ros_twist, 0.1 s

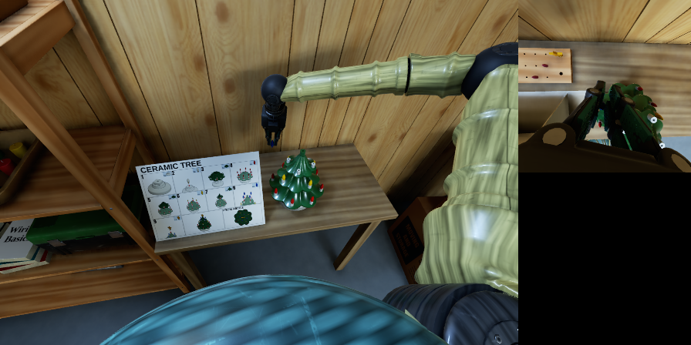R 748 -293 262, 20 -8 -98, -43 -90 -1, 11. Base. Head -19 49. Camera 124 -26 846, 62 -21 -76, -32 -95 0

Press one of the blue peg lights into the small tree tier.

twist: {linear: {x: -0.132, y: -0.183, z: 0.068}, angular: {x: 0.02, y: -0.03, z: -0.18}}
gripper: {position: 0.000}
cmd_vel: {linear: {x: 0.000, y: 0.000}, angular: {z: 0.00}}
head: {pan: 0.00, tilt: 0.00}
